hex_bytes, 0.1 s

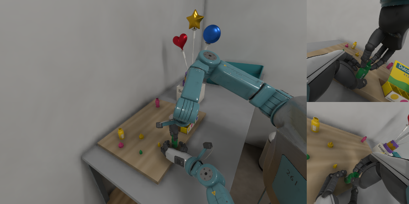R 56 469 493, -2 100 -2, -4 2 100, 15, tips 15 30 124, 24 60 125, 6 61 124. L 55 508 484, 7 33 94, 100 0 -8, 40, tips 15 -19 124, 21 -75 125, 4 -74 125. Base. Camera 555, -4 51 86, 100 7 0

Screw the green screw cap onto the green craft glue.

8048007E77FD803887FE980080080080080080080080080080080080080080080095C800800800800800800800800800800800800
